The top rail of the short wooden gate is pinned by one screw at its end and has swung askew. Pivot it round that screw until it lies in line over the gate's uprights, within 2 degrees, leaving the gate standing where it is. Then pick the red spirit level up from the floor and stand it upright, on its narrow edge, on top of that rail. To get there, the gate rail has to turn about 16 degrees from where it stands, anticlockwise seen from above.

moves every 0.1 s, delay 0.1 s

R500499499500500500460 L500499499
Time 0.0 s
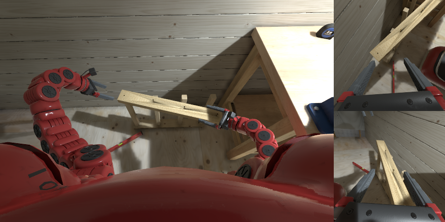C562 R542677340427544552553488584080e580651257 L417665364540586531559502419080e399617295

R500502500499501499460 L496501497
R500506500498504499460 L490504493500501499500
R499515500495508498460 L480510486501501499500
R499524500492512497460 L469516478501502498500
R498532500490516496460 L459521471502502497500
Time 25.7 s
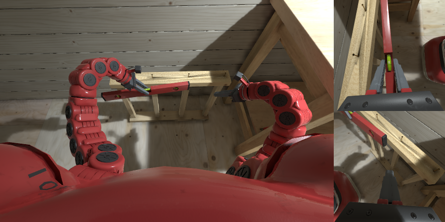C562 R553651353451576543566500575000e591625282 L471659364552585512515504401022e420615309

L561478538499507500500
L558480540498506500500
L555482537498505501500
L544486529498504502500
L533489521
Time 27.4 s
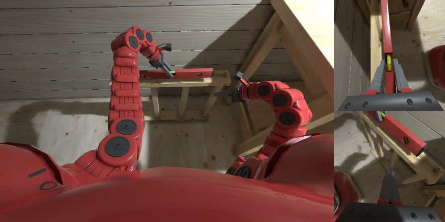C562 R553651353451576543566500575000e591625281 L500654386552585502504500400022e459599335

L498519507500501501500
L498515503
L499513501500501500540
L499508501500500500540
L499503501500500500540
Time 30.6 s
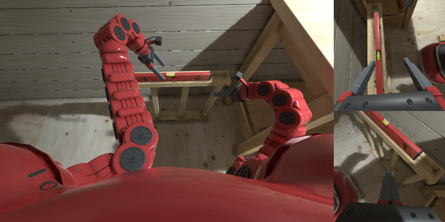C562 R553651353451576543566500575000e591625282 L490639377552586501503500400080e457587327

hold
hold
hold
R499499499
hold
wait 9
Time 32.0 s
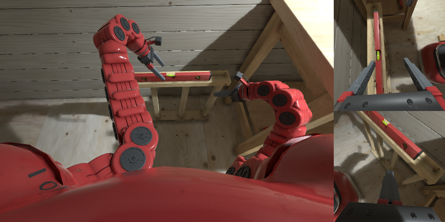C562 R553651353451576543566500575000e591625282 L490639377552586501503500400080e457587327

done
